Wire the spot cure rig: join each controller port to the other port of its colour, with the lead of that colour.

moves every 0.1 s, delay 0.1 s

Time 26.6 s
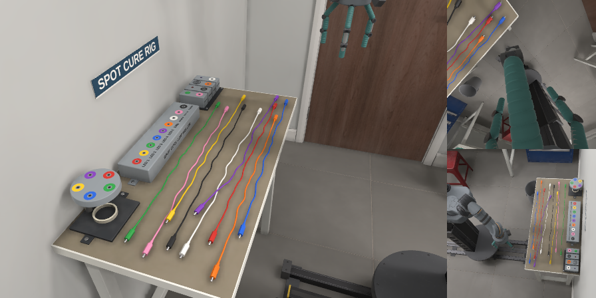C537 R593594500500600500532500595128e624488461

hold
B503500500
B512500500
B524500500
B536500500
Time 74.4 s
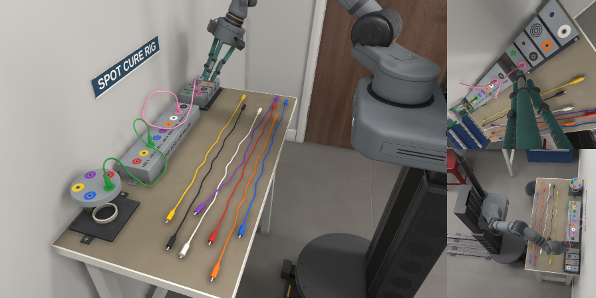C537 R487624523457589485525528593024e556526505

R512472454492498497500
R507479444492497497500
R501487438492497497500
R497494435492498497500
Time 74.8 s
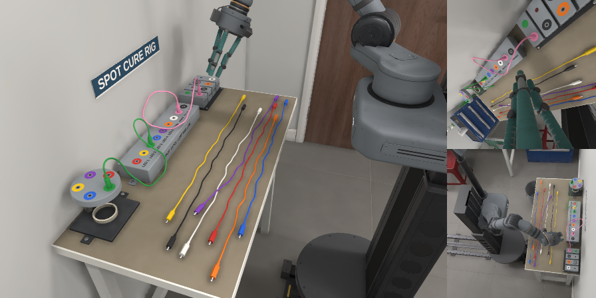C537 R491613502460588474523537590024e562516496

R494499435492498497500e493496478
R492503435492497497500e489499479
R490506436493498498500e485503479
R488508436492498498500
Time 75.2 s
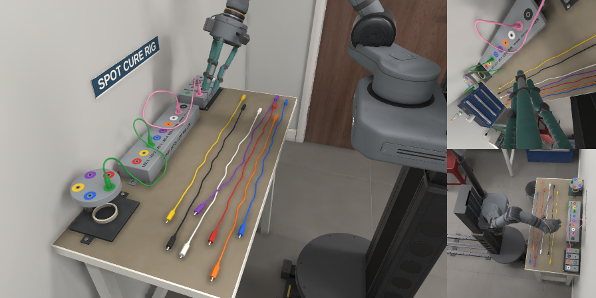C537 R488613470465586463523546586024e557513483

R487510437492498498500
R486512438492498498500
R485515439493498498500
R484516440493498498500
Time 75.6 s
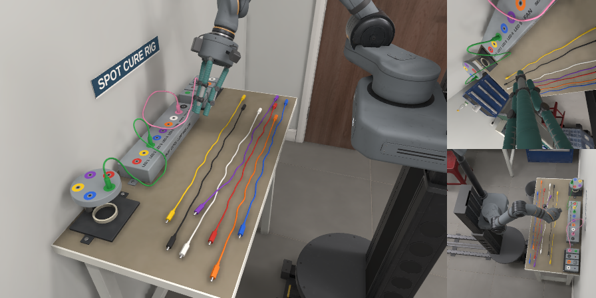C537 R482618446469583453522554581024e550516476

R484518442493498498500
R484520445493498498500
R484521450492498498500
R485522455492498499500
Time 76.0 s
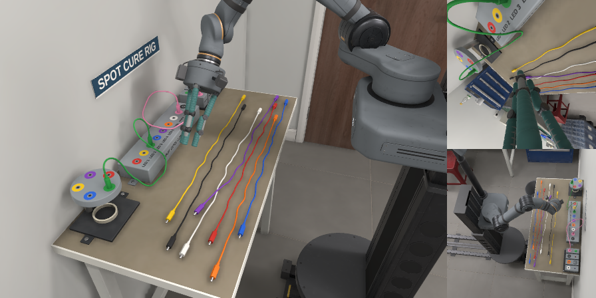C537 R475626421474579444522561576024e537524465

R487523463493499499500
R489523470493499499500
R491522479495499499500
R494520486496499500500
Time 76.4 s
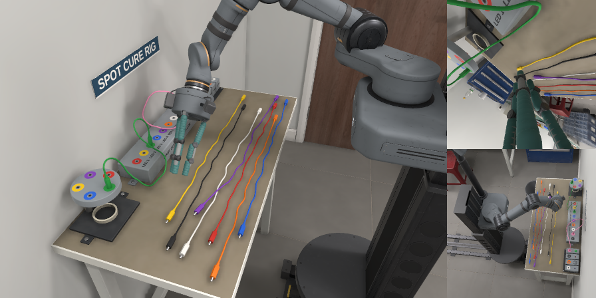C537 R470637405478573436522568570024e526536458

R496513493
R499505498
hold
hold
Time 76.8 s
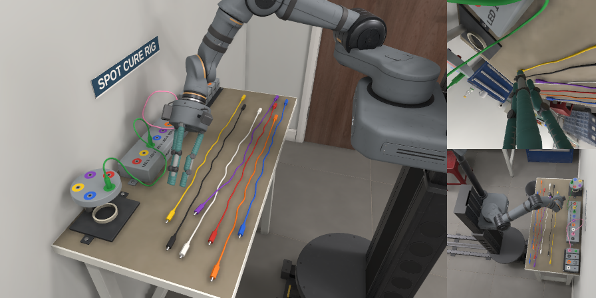C537 R469641402479572434522570568024e523543456

R499500500
hold
hold
hold
R499505491494501501500
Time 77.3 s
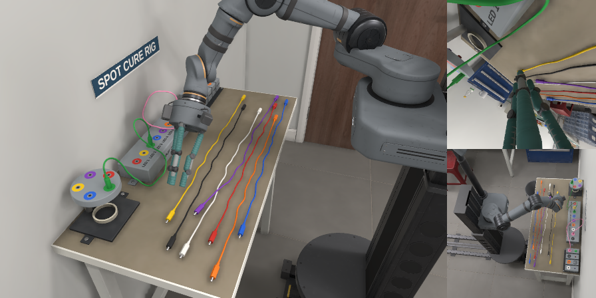C537 R469641402478572434521570568024e523543456

R498510482488501503500
R497514478486502505500
R497516476486502505500
R498518479488501504500
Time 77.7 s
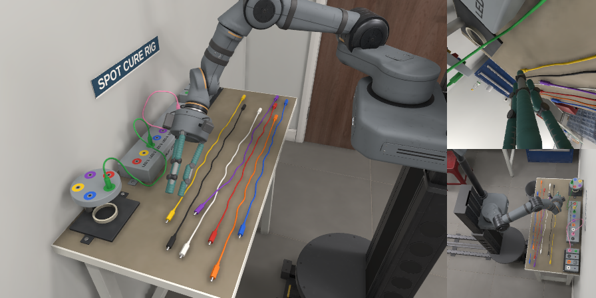C537 R468645396475561425520579558024e522552456

R497518484492501503496
R498514492
R500509497
R499504500
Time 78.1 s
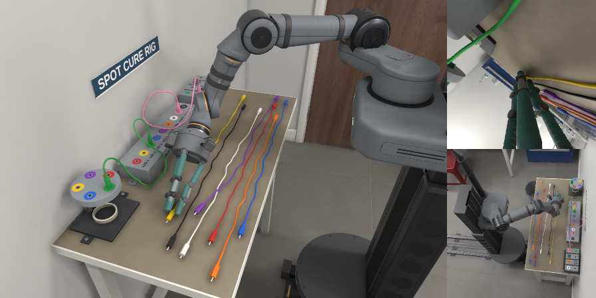C537 R467652389472551418517586548020e521566454

hold
hold
R500504500500500500493
hold
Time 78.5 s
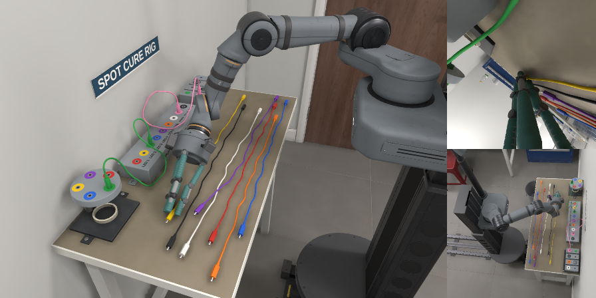C537 R467652389472550418517587547020e521566454

hold
hold
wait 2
R498504500501501500507
hold
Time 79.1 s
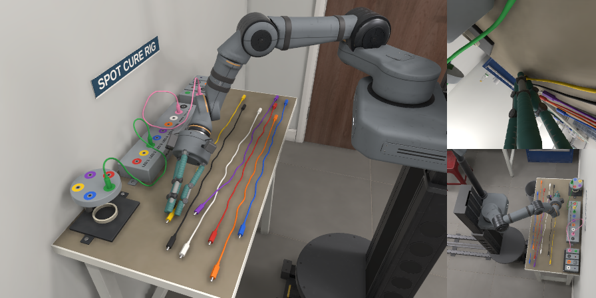C537 R467653389472549418517587547016e521567454

hold
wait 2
R499496500508492506490
R499488499515484512500
R498480498517481514500
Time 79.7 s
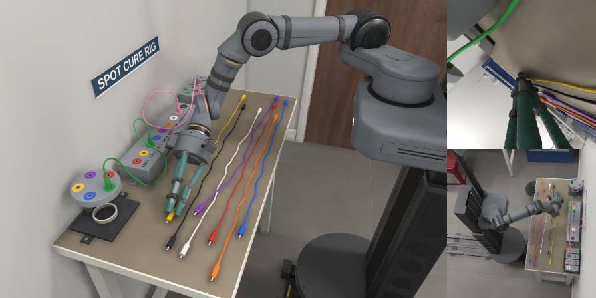C537 R467652389473552419511585551016e520565454

R497475498516481514500
R494472498516482514500
R491470497516482514500
R488467496516481514500
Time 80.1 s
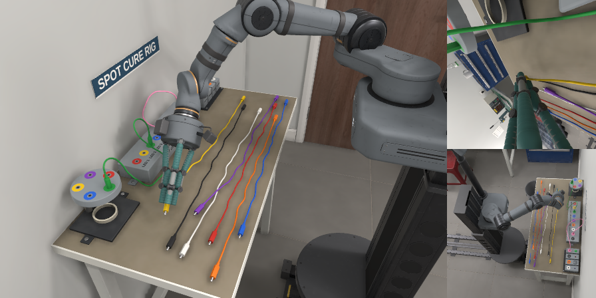C537 R466642388482566427477569569015e520551450

R485465496517481514500
R481466497517481515500
R479468496516481515500
R476469496516482514500
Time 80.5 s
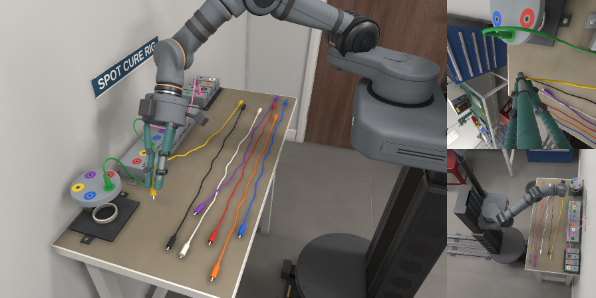C537 R459627387485579441444542571015e519538443

R474471496517482514500
R473473496517482514500
R471475496516482515500
R469477497516481515500
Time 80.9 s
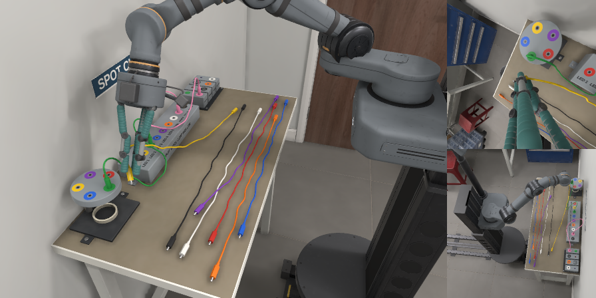C537 R448614385482589457420512558015e516533433

R467480498516481515500
R465485498517482515500
R464490498517482515500
R465500499516482515500
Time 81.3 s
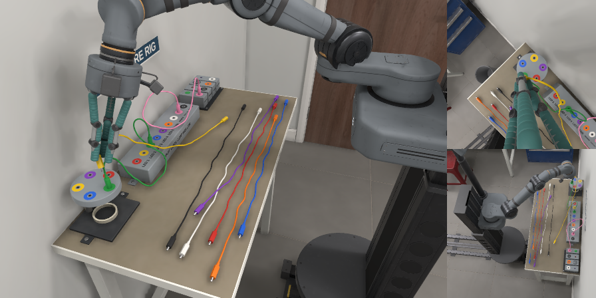C537 R434605385472592473407481532015e511536422

R469510501516482515500
R477518503516482515500
R487522502515482514500
R495521502510488510500
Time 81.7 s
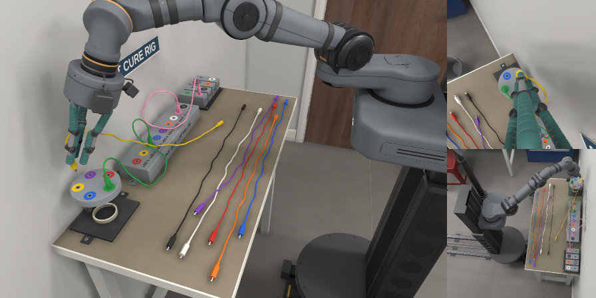C537 R421608385458590486410457498015e508543415

R499517501505494505500
R500511500
R500506500
hold
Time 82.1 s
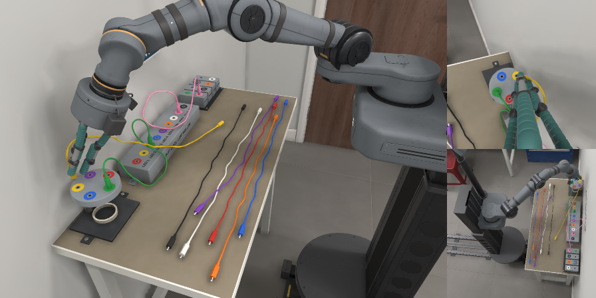C537 R419615385451587489415450483015e510544416

hold
hold
R500501500
hold
hold
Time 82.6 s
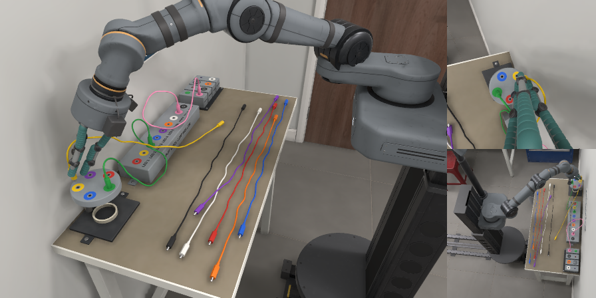C537 R419616385451587489415450483015e510544416

hold
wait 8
R500505500
R499509500e499508501
R499510500
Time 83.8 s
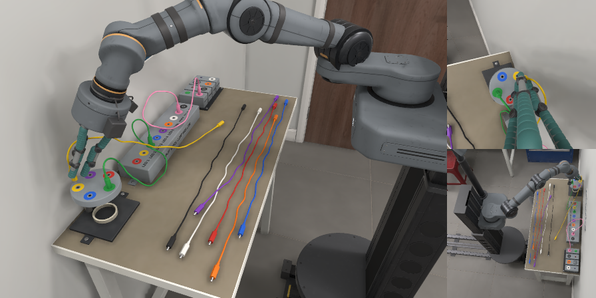C537 R420617385451587489415450483015e509545416

R500507500
R501507500
R500508500
R500508500
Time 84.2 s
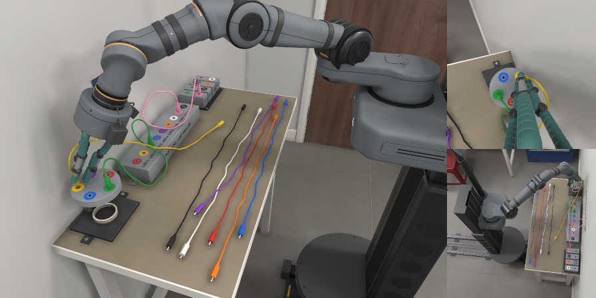C537 R419621385451587489415450483015e509547416

R501510500
R501513500
R502515500
R502516501
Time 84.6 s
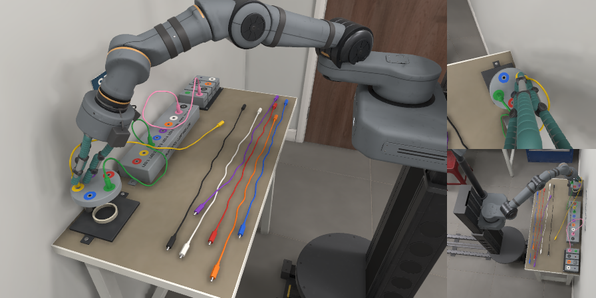C537 R420622385449586489416448483015e509548416

R502517501
hold
R501513500
R501508500
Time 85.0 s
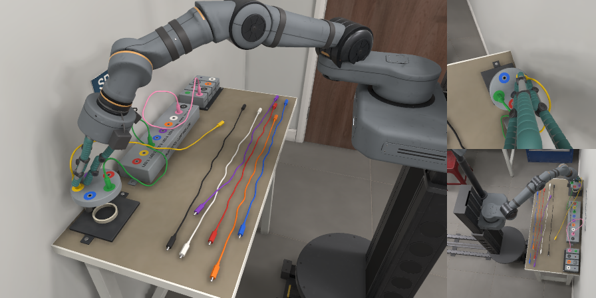C537 R420623385449585489417448483015e510548417

R500503500501500497508
R500500500
R500499500
R500498500
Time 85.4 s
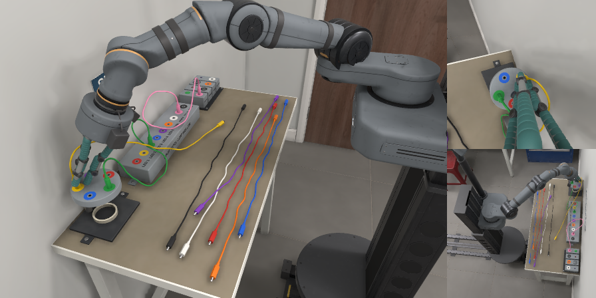C537 R419623385451587490415450482015e509548416

hold
hold
hold
hold
R499498500500500500510
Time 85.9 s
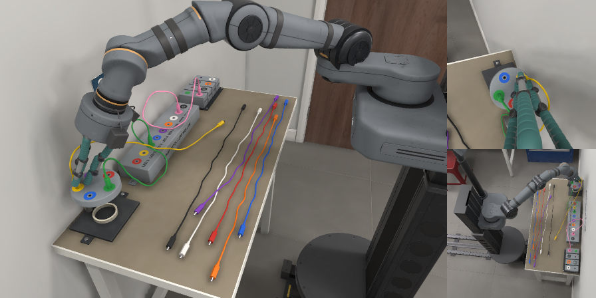C537 R420623385452587490415450482016e509548416

R499498500500500500507
hold
hold
R504496501
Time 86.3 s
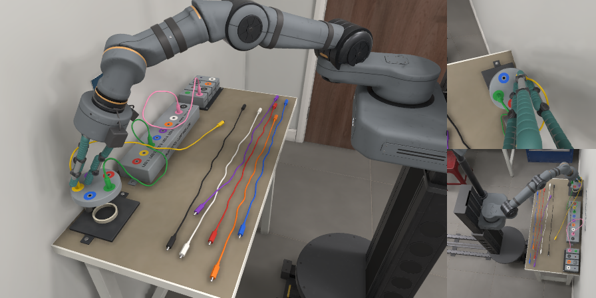C537 R419622385452587489415450482023e509548415

R510485503
R517475506502504499500
R522471509505512496500
R527470512507517494500
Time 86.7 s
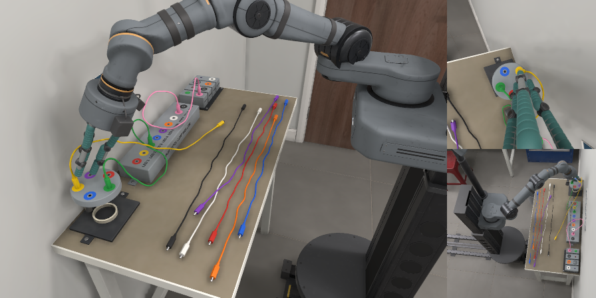C537 R425614387452587493414452485023e512542417

R533469519507519494500
R539472531508519494500
R542478541508519494500
R542488547508519494500e516482512
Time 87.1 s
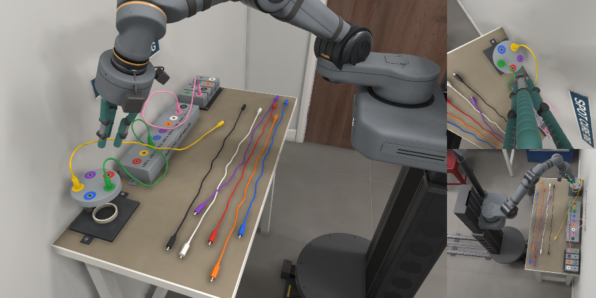C537 R439602398460591515409459505023e519530414

R540498551508519493500
R537506555508520493500
R535512556508520493500
R532517556508519493500
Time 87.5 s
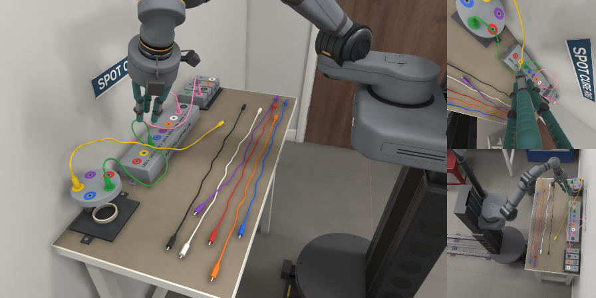C537 R456601420474591534410465527023e526523421

R530520556508519494500
R528524557508519494500
R526527555508519493500
R523529554508519493500
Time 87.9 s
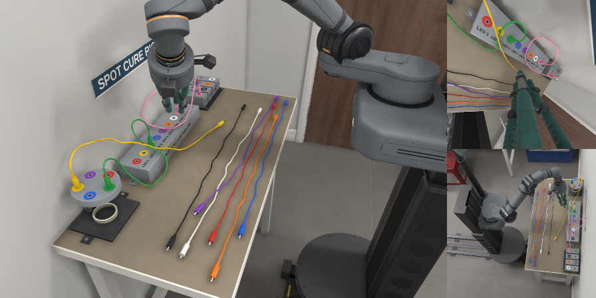C537 R469610444494587548418468547023e525523428

R521531551508518494500
R519532548507518495500
R518533544507518495500e478533518
R514533538507518495500
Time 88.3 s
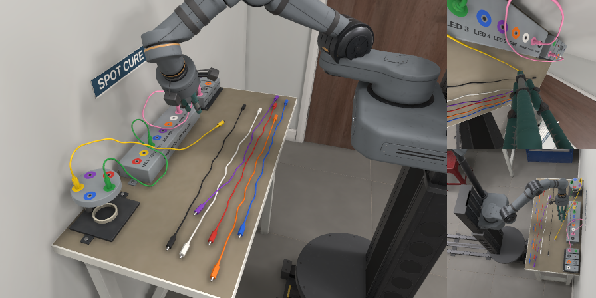C537 R478624466517581556432468566023e516532435

R511532530507518495500
R509529522507515496500
R507525515505511497500
R505517509503506498500
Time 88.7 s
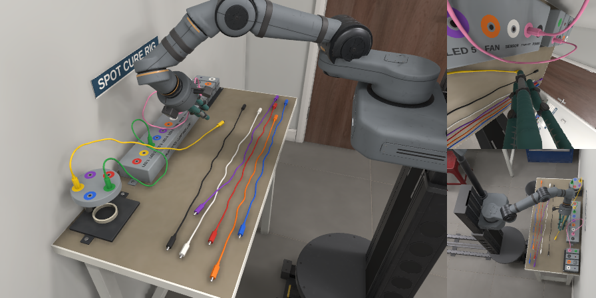C537 R483638478537573557447466578023e506550441

R502509504
R500503501
hold
hold
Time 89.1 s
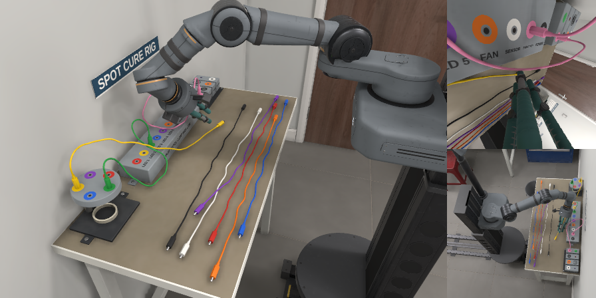C537 R484641480540572557449465579023e504556442

hold
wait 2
R507504505503501498500
R514509511506502496500
R518514514507502495500
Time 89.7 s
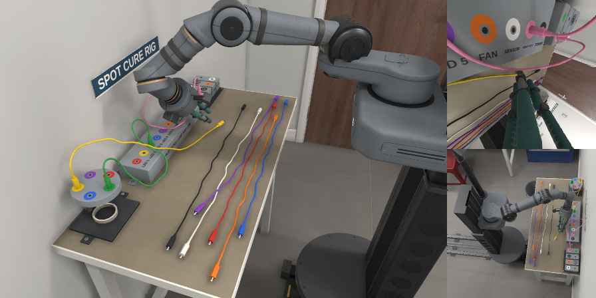C537 R485642481541570558449464578023e503556442

R519517514508501494500
R517518512506501495500
R511518509504501498497
R506514506
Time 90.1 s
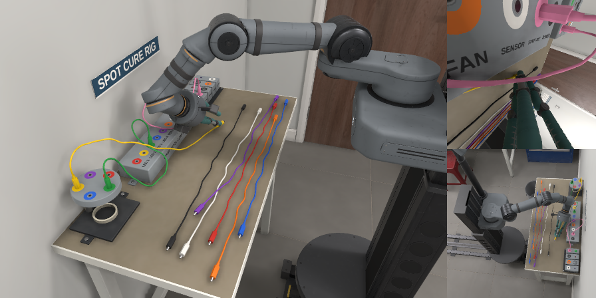C537 R493649487548560564448460576023e502565442

R502509503500500500490
R500505501
R499505501
hold
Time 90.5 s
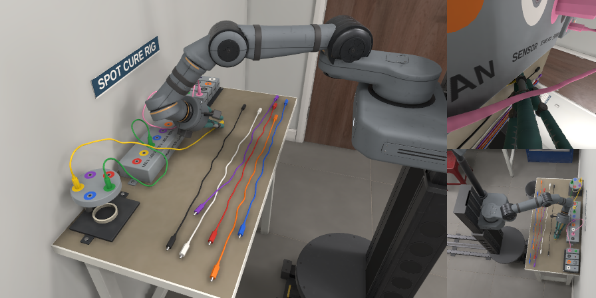C537 R495652488548559565448459575016e502569443

R499505502499500500496
hold
hold
R499493501495505510490
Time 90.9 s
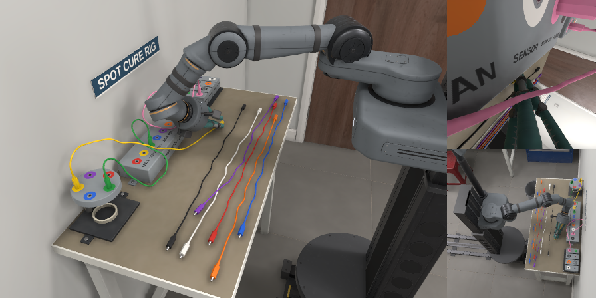C537 R495652488549559565448459575016e502569443

R498480498491510520500
R496467492489514524500e530437527
R491460484488514524500
R483459474489514523500
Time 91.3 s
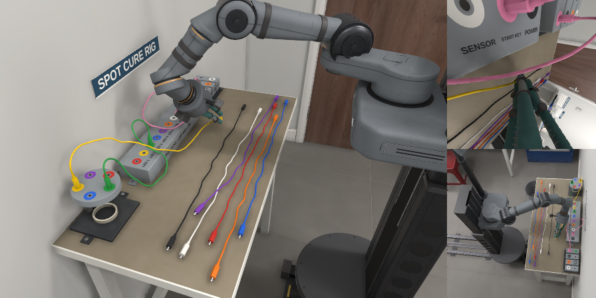C537 R494645487539575553468457585016e509551450

R476461467489514523500
R471465462489514523500
R468469460489513523500
R465474458489513523500
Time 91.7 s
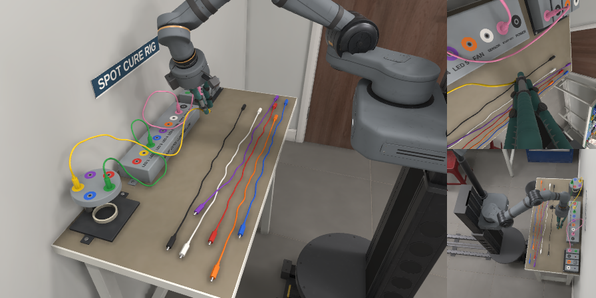C537 R484628474518593533501466594016e522531454

R463479456489513523500
R460484455489513524500
R458489455489513524500
R457496458490513524500e511505492
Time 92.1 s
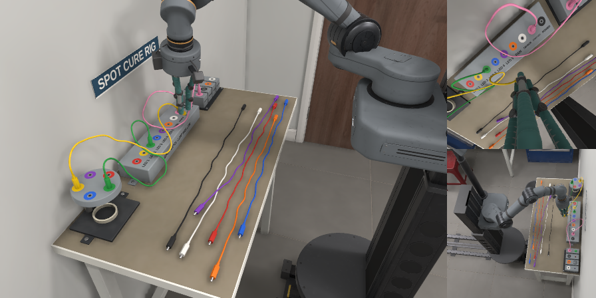C537 R468618455489598517529486595016e530524452

R457504461490513525500e508513491
R462517470489513525500e507522494
R470527479489512524500
R483530488492508519500
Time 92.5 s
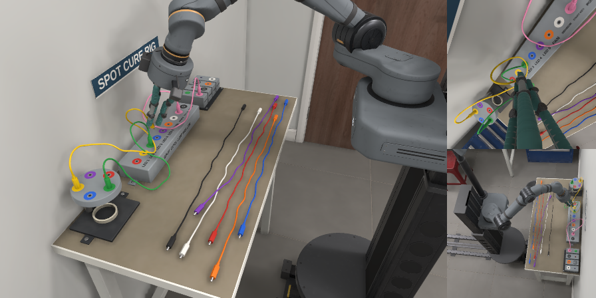C537 R450620439458590510548514587015e533530448

R494527494494505512500
R498518498497502506500
hold
R500503500
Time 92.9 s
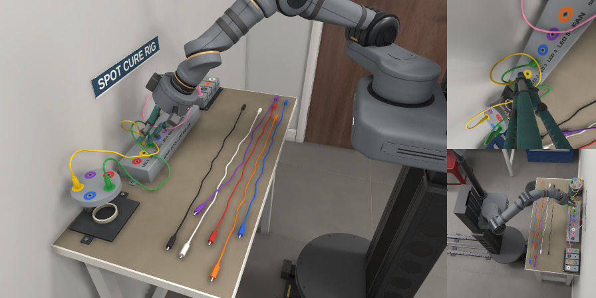C537 R445631435441581506552531580016e536541447

hold
hold
hold
hold
R500505501499499500500
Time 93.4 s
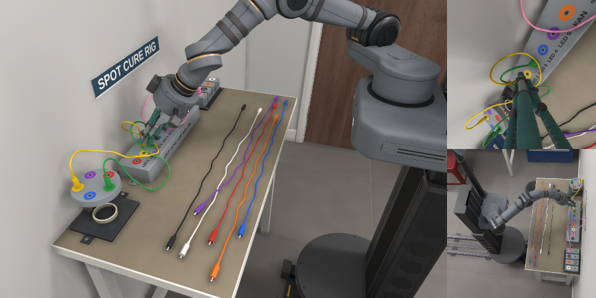C537 R445632435441581506551531580016e537542447

R500509501
R500510502499499501500
R500508500
R500507500
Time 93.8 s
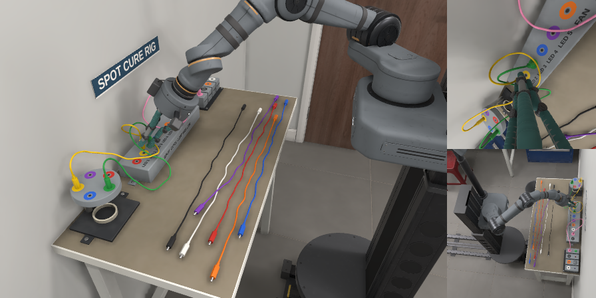C537 R445635436441581505550532580016e536544448

R500507499
R500508500
R501510500
R502512500
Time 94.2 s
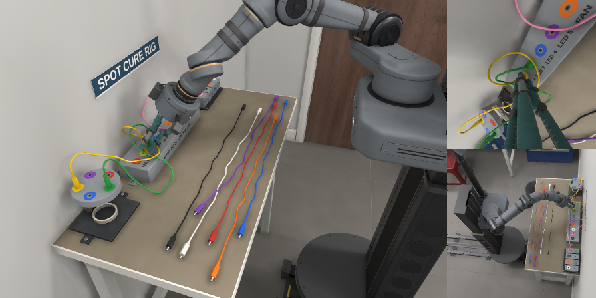C537 R445637436440580505550533580016e536546448

R502514500
R503514500
R503512500
R503513500
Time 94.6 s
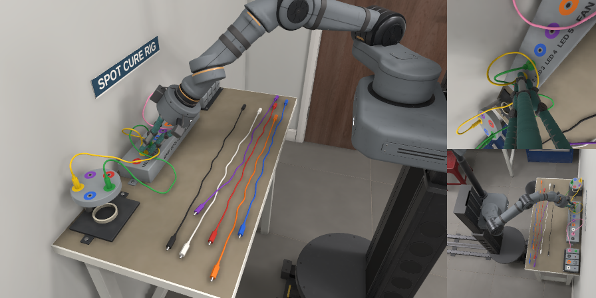C537 R445639436439579504549534580015e537549448

R503512500
R502508500
R501503500500501497507
R501500500
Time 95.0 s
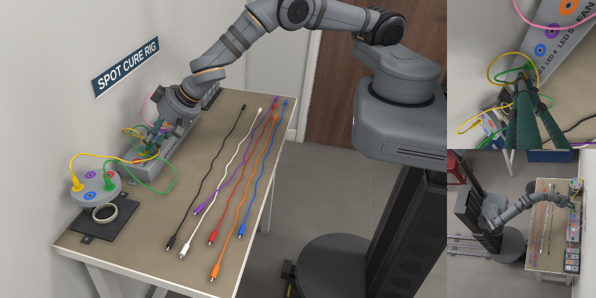C537 R445639436439579504549533580015e538549448

R500498500500500498500
hold
hold
hold
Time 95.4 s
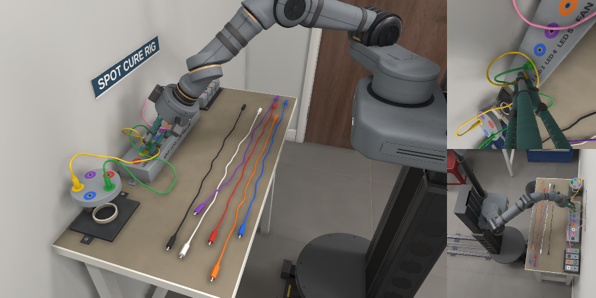C537 R445639436441581505550532580016e536547448

hold
R500498501500500500510
R500498501500500500507
hold
R501501500
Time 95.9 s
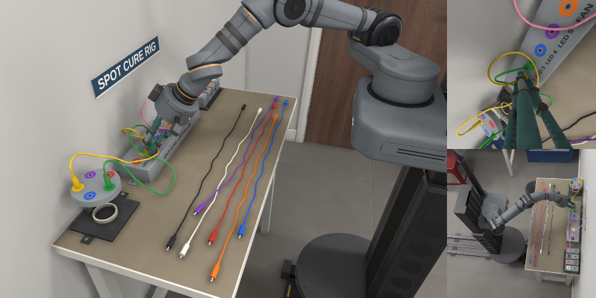C537 R445638436441581505550532580022e536547448

R505496499
R512486500502498498500
R520475502505493493500
R526468504509488486500
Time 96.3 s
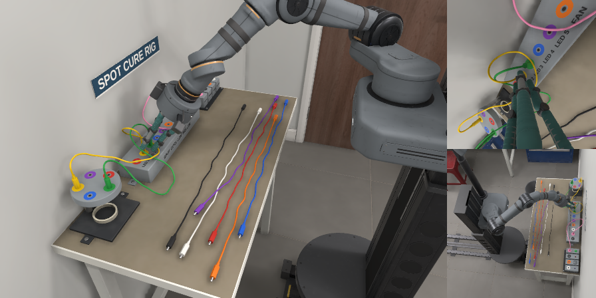C537 R448635436442581505550531581023e538543448

R533466509512484482500
R542467514513482480500
R548470524513482480500
R551477534513483480500
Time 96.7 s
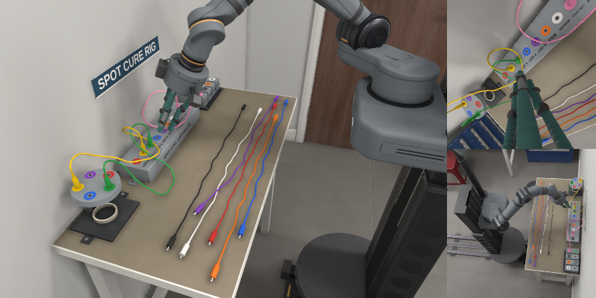C537 R462621440460591508535507594023e539522450

R548487542513483479500
R545496548513483479500
R541504551514483480500
R539509554514482480500
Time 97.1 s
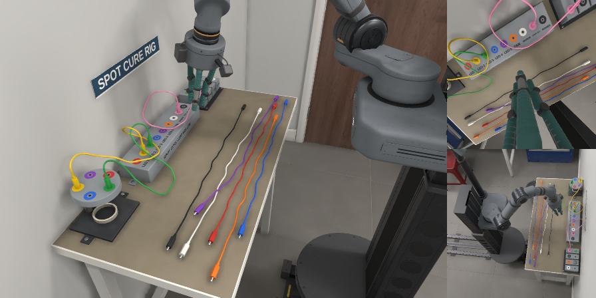C537 R485614460487597520504480598023e545514456

R535515555514482480500
R532520554514483480500
R528525553514483480500e481519507
R525528551514483480500e478525506
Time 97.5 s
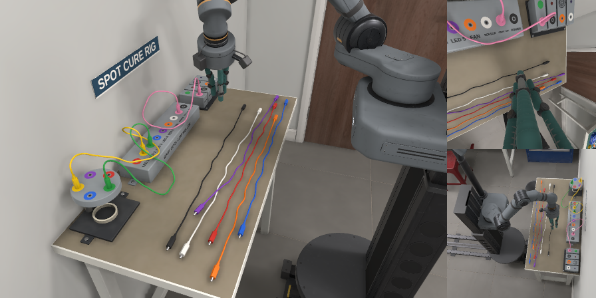C537 R498620480505593536475466591023e542516459

R521531545514483480500e474530502
R515532537514482480500
R510530527512484483500
R506527518509488487500
